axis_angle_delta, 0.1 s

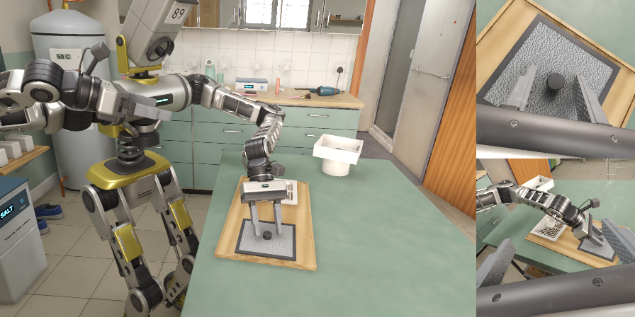R 350 -183 1163, 38 87 -31, 92 -40 0, 110. L 559 -32 871, 49 -40 -77, -62 -78 0, 46. Base. Camera 897 -596 1334, -57 73 -39, 78 63 4

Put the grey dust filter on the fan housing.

right position: 0.0 0.0 0.0
left position: 0.0 0.0 -0.1; rotation: 0.07 -0.93 0.36 0.1
base: 0.0 0.0 0.0
